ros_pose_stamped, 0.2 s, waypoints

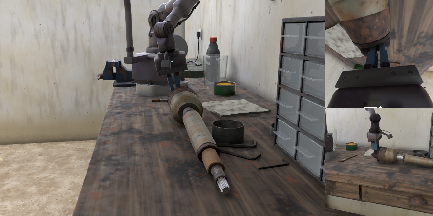R 220 -355 979, 12 15 -98, -86 -47 -18, 9. Camera 626 -1290 1169, -42 87 -25, 90 43 -2
pose: {position: {x: 0.2203, y: -0.3549, z: 0.9789}, orientation: {x: -0.858, y: 0.505, z: -0.012, w: 0.096}}
gripper: {position: 0.0088}

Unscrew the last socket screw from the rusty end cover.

pose: {position: {x: 0.2206, y: -0.3539, z: 0.9755}, orientation: {x: -0.859, y: 0.505, z: 0.001, w: 0.082}}
gripper: {position: 0.0000}
